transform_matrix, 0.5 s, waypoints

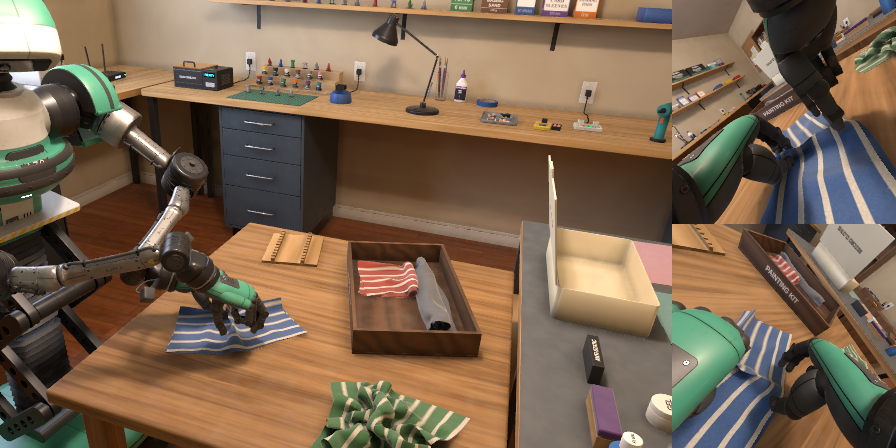R 622 20 783, 0 1 -100, 74 67 1, 45, tips 15 17 124, 24 77 125, 6 77 125, -10 40 66, -21 39 60. L 558 82 760, 41 25 -88, -66 -57 -48, 0, tips 16 -40 123, 24 -55 125, 5 -55 125, -11 -42 56, -22 -42 51. Base. Camera 1142 -703 1425, -36 83 -42, 91 41 4
right matrix: -0.669 0.743 0.004 0.622 0.743 0.669 0.005 0.020 0.001 0.007 -1.000 0.783; gripper: 0.045; thumb: 0.015 0.017 0.124; index: 0.024 0.077 0.125; middle: 0.006 0.077 0.125; ring: -0.010 0.040 0.066; little: -0.021 0.039 0.060
left matrix: 0.625 -0.664 0.410 0.558 -0.778 -0.575 0.255 0.082 0.067 -0.478 -0.876 0.760; gripper: 0.000; thumb: 0.016 -0.040 0.123; index: 0.024 -0.055 0.125; middle: 0.005 -0.055 0.125; ring: -0.011 -0.042 0.056; little: -0.022 -0.042 0.051
base: 0.000 0.000 0.000

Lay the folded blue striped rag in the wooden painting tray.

right matrix: -0.676 0.737 0.004 0.622 0.737 0.676 0.006 0.021 0.002 0.007 -1.000 0.756
left matrix: 0.626 -0.663 0.411 0.558 -0.777 -0.575 0.255 0.083 0.067 -0.479 -0.875 0.759; thumb: 0.017 -0.055 0.117; index: 0.022 -0.047 0.122; middle: 0.005 -0.047 0.121; ring: -0.011 -0.043 0.056
